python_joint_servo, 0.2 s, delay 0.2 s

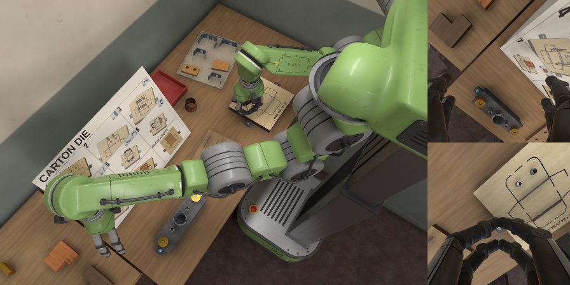R joints -45 -39 89 58 123 143 -64, 323 37 79, -2 -4 -100, -62 -79 5, 0, tips 19 -4 145, 18 6 145, -18 5 146, -18 -5 145. L joints 50 10 78 22 124 142 -150, 401 581 164, 0 0 -100, 71 -71 0, 126, tips 18 74 147, 18 -74 147, -18 -74 147, -18 74 147. Torso joints 797. Base. Camera 95 561 979, 25 -35 -90, -82 -57 0
right.servo_j([-0.778, -0.684, 1.551, 1.015, 2.144, 2.497, -1.116])
right.gripper.move(0.000)
right.move_thumb(0.019, -0.004, 0.145)
right.move_index(0.018, 0.006, 0.145)
right.move_middle(-0.018, 0.005, 0.146)
right.move_ring(-0.018, -0.005, 0.145)
left.servo_j([0.872, 0.178, 1.353, 0.385, 2.172, 2.479, -2.626])
left.gripper.move(0.126)
left.move_thumb(0.018, 0.074, 0.147)
left.move_index(0.018, -0.074, 0.147)
left.move_middle(-0.018, -0.074, 0.147)
left.move_ring(-0.018, 0.074, 0.147)
torso.move(0.797)
base.move(0.000, 0.000, 0.000)

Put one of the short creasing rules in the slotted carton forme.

right.servo_j([-0.612, -0.935, 1.582, 1.229, 2.016, 2.618, -1.885])
right.move_thumb(0.019, 0.018, 0.132)
right.move_index(0.018, -0.026, 0.125)
right.move_middle(-0.018, -0.028, 0.123)
right.move_ring(-0.018, 0.027, 0.124)
left.servo_j([0.872, 0.179, 1.356, 0.385, 2.171, 2.480, -2.627])
